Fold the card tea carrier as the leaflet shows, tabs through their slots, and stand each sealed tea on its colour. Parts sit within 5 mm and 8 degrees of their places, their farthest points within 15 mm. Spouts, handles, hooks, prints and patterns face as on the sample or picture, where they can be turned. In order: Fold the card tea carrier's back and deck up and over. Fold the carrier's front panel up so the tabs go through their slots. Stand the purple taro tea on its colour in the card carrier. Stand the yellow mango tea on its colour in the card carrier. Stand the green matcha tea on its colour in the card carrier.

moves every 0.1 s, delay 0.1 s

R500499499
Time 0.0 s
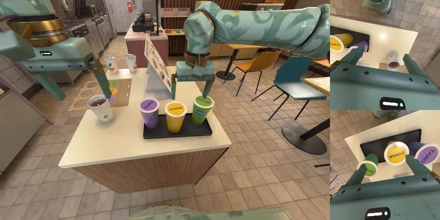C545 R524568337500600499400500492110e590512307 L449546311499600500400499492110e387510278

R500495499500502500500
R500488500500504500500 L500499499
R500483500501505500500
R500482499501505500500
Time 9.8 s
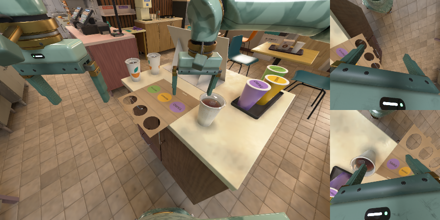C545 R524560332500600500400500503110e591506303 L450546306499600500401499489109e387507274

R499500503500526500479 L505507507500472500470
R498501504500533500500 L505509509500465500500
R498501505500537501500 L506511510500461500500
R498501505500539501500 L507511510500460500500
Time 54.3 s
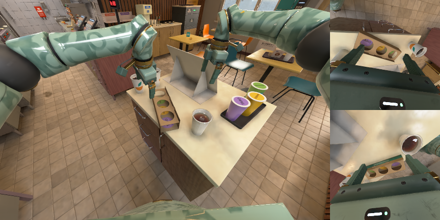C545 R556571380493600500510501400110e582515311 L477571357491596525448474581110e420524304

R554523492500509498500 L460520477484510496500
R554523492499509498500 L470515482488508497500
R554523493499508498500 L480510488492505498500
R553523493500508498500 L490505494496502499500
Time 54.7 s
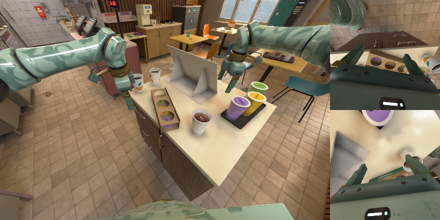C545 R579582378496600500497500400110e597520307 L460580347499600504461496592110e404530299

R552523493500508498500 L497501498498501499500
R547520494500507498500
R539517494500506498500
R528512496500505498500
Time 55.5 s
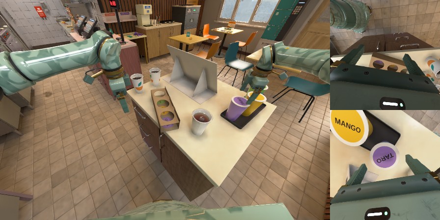C545 R610596374500600500480500402110e608528303 L458581346501600500463500593110e402531297

hold
hold
R500499499
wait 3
R498508500
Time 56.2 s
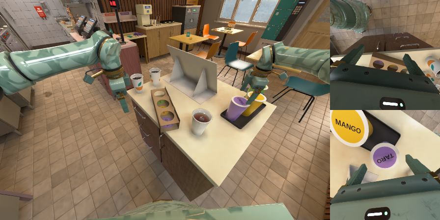C545 R610596374500600500480500402110e607528303 L458581346501600500463500593110e402531297

R498518501
R498527501
R499533500
R500530500
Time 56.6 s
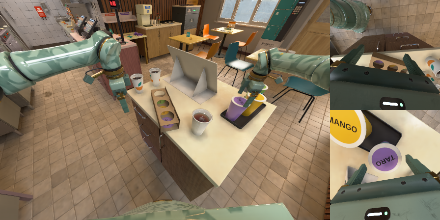C545 R610603374500600500480500402110e607532304 L458581346501600500463500593110e402531297

R500523500
R500512499
hold
hold
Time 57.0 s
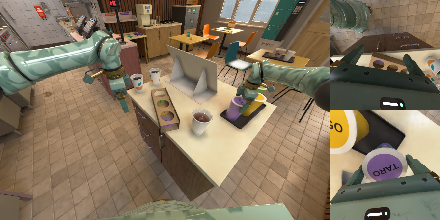C545 R610613374500600500480500402110e606538305 L458581346501600500463500593110e402531297

hold
R500499500500500500496
hold
R500500500500500500496
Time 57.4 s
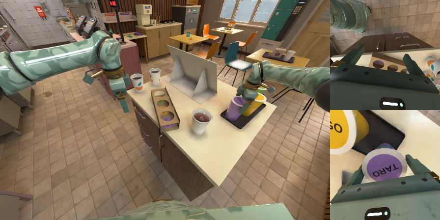C545 R610613374500600500480500402106e606538305 L458581346501600500463500593110e402531297

hold
R500499499500500500496
hold
R500499499500500500496
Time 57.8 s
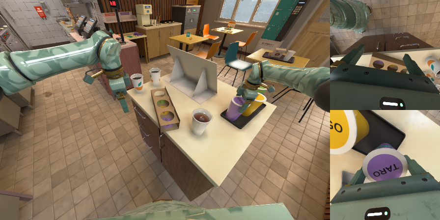C545 R610613374500600500480500402098e605538305 L458581346501600500463500593110e402531297

hold
hold
hold
R500491499
R500482499
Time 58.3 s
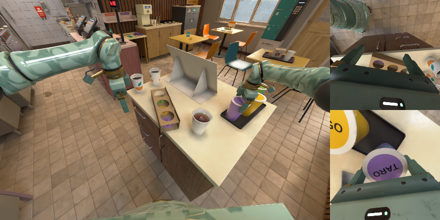C545 R610613374500600500480500402098e605538305 L458581346501600500463500593110e402531297

R499471499
R499461499
R499450499501499500500
R499443499
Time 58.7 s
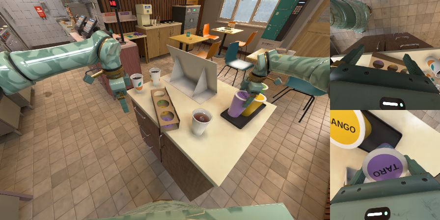C545 R610600374500600500480500402098e607532303 L458581346501600500463501593110e402531297

R498439499500498500500
R495440498500497500500
R483451498501497500500e497480496
R470465497501497500500e498485496
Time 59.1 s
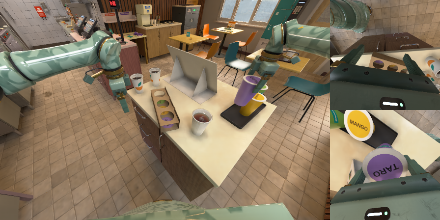C545 R608577374500600500483500401098e606520302 L458581346501600500463501593110e402531297

R455481495500497500500e496487498
R444492494500497500500e494490501
R439497494500497501500e490492504
R437497494500497501500
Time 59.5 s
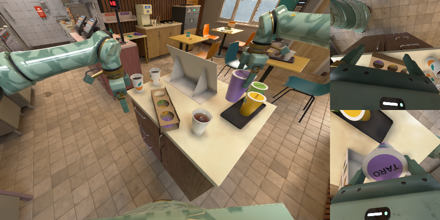C545 R588571372501600500488500401098e605515301 L458581346501600500463501593110e402531297

R438497493500498500500
R438497494500497500500
R438497494500497501500
R438498494500497501500
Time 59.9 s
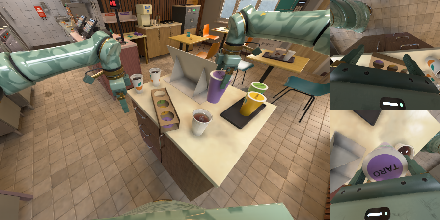C545 R561570370500600500492500400098e597513305 L458581346501600500463501593110e402531297

R438498493500497500500
R439498493500497500500
R440501494500497500500
R443507494500497500500
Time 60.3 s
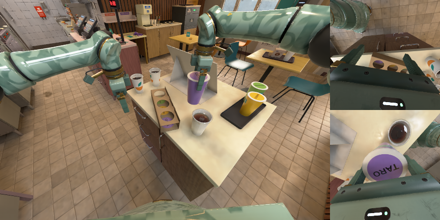C545 R535571367500600500496500400098e583512310 L458581346501600500463500593110e402531297

R448518495500497501500
R453528495500497501500
R460530496
R467528497501498500500
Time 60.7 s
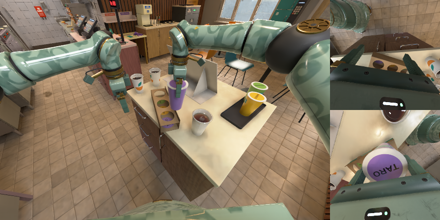C545 R513581364500600500500500400098e567517314 L458581346501600500463500593110e402531297

R476521498
R485514498
R494505499
R499500499
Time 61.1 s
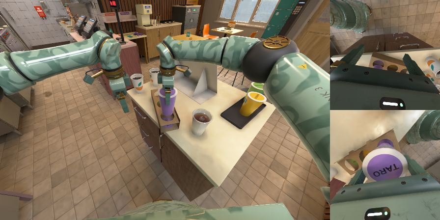C545 R504590364500600500502500400098e558524316 L458581346501600500463501593110e402531297

R500498499500499500500
hold
R500497499500500500500
R501498499
R502505498
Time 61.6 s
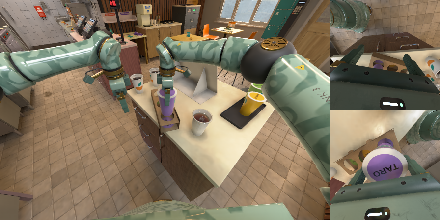C545 R503590364500600500502500400098e557524316 L458581346501600500463501593110e402531297

R502514497
R502522497
R502527497
R501528498
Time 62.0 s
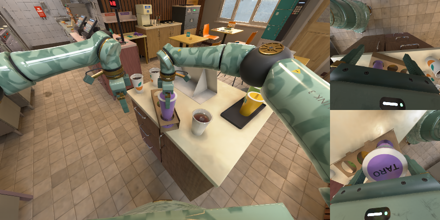C545 R504597363500600500502500400098e558528317 L458581346501600500463501593110e402531297

R501528499
R500524499
R500519499
R500513499
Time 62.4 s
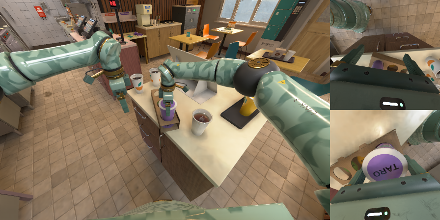C545 R504610363500600500502500400098e558536317 L458581346501600500463501593110e402531297

R500508499
R500502499
hold
hold
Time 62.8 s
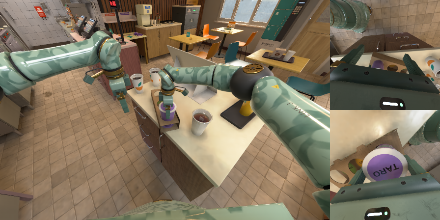C545 R504614363500600500502500400098e557538318 L458581346501600500463500593110e402531298

hold
R500498500
hold
hold
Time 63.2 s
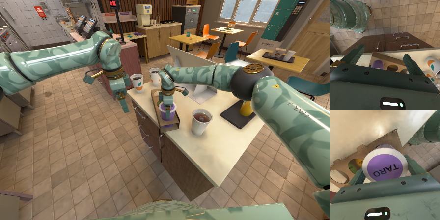C545 R504614363500600500502500400098e557538318 L458581346501600500463501593110e402531297

hold
R500497499500500500500
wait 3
R500499499500500500512
hold
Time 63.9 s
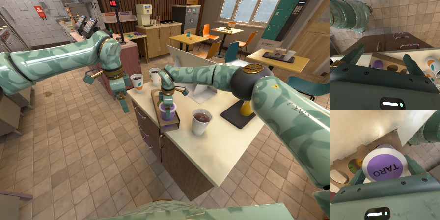C545 R504614363500600500502500400098e557538317 L458581346501600500463501593110e402531297

hold
hold
hold
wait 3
R501500499501500500500
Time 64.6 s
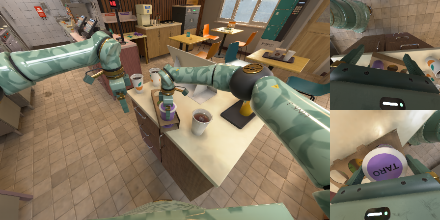C545 R504614363500600499502499400110e557538318 L458581346501600500463500593110e402531298

hold
hold
hold
R500493499
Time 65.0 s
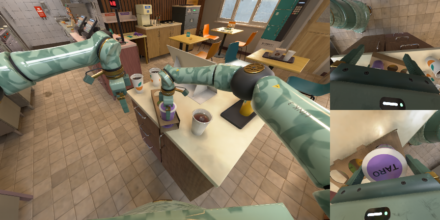C545 R505614363500600500502500400110e558538318 L458581346501600500463500593110e402531297

R500485499 L501500499
R500473499 L508499500
R501464499 L517499501
R508457497 L530500501500501501500
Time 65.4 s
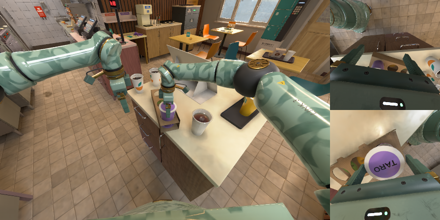C545 R505608363500600500502500400110e559534318 L459581346501600500463501593110e403531298

R518457492 L541500502
R534467486 L552499502500502500500
R549479481 L558499502
R558487478 L555500502501502500500
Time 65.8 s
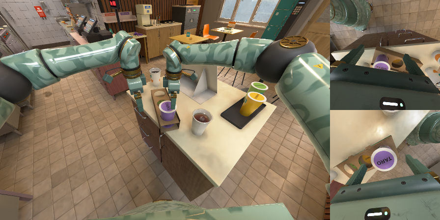C545 R512591360500600501502501400110e569523316 L476581347500600499465501594110e417530304

R560490477 L546500502
R555491478 L533500501
R547492481 L522500501500501499500
R535495486 L510500500
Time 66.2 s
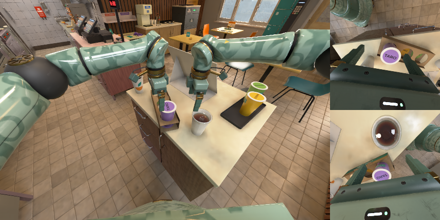C545 R536585351499600501502501400110e594518308 L495582348500600500467500594110e434530308

R524497491
R512499495 L499499500
hold
hold
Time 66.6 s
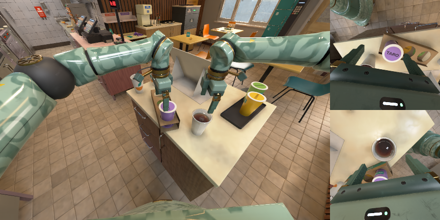C545 R548584347500600501502501400110e604517302 L498582348500600500467500595110e437531308

hold
hold
hold
B498497500
B494492501
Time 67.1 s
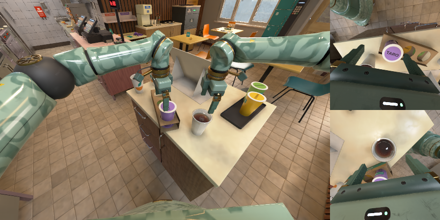C545 R548584347500600500502500400110e604517302 L498581348501600500467500595110e437531308

B490487502
B487482503
R502499498 L502499498 B483477503
B480472504
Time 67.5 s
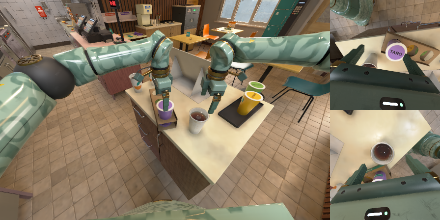C545 R548584347500600500502500400110e604517302 L498581348501600500467500595110e437531308

B477469504
B475467504
B474465504
B474464505
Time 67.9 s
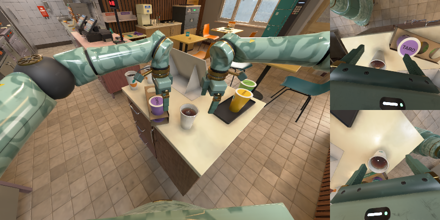C545 R548584347500600500502500400110e604517302 L498582348501600500467500595110e437531308

B473464505
B474465505
B475466505
B477468504
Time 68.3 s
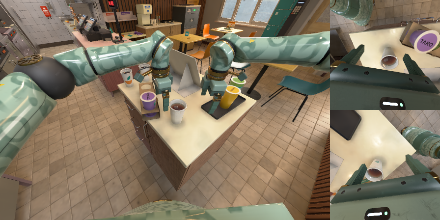C545 R548584347500600500502500400110e604517302 L498582348501600500467500595110e437531308

B480472503
B482476503
B485480503
B489486502
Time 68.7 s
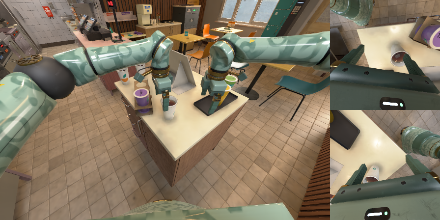C545 R548584347500600501502501400110e603517302 L498581348500600500467500595110e436531308

B494491501
hold
B501494501
B503486502
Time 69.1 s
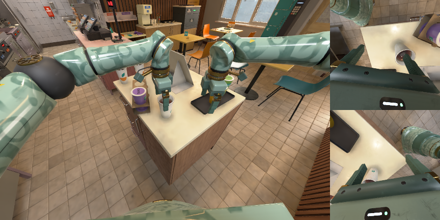C545 R548584347500600501502501400110e604517303 L498581348500600500467500595110e436531309

B505475503
B508466503
B510458504
B511451505
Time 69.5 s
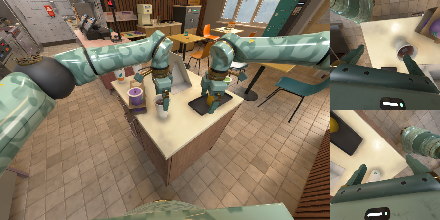C545 R548584347500600501502501400110e604517303 L499581348501600500467500595110e437531309

B512446505
B513444505
B513443506
B513444506
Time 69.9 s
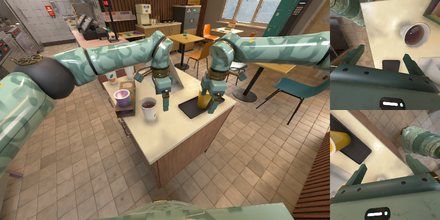C545 R548584347500600501502501400110e604517302 L498581348501600500467500595110e437531308

B512448505
B510454504
B509460504
B507468503
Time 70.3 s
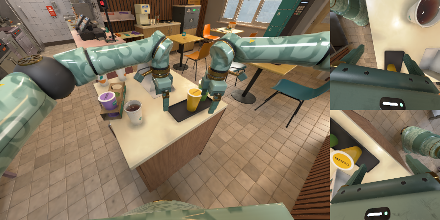C546 R548584347500600500502500400110e603517302 L498582348500600500467500595110e436531308

B505478502
B503488501
B502495501
B503496501
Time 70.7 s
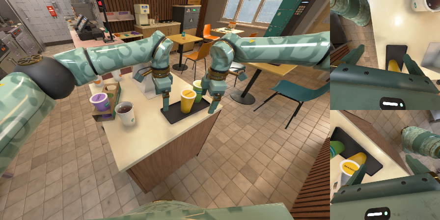C545 R548584347500600500502500400110e603517302 L498582348500600500467500595110e436531308

B506492501
B510487502
B514482503
B517478503
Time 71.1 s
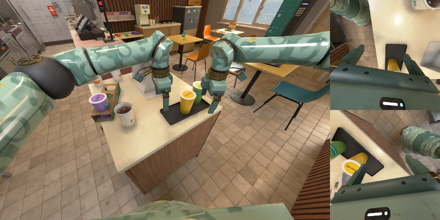C545 R548584347500600501502501400110e605517303 L499581348501600500467500595110e437531309

B519475503
B521473504
B523471505
B524469505
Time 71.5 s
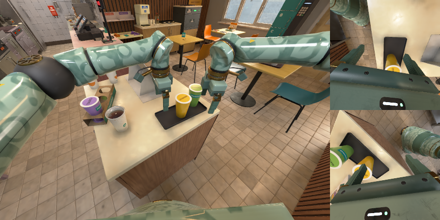C545 R548584347500600501502501400110e604517302 L499581348501600500467500595110e437531308

B525467504
B525467504
B525468505
B524469505
